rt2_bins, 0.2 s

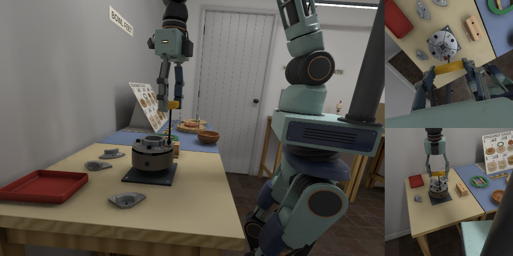R 412 249 220, -1 0 -100, -3 -100 0, 79. Base. Camera 201 704 268, 29 -93 -22, -95 -31 8

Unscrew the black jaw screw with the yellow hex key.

0 128 128 128 129 128 213 128 128 128 128
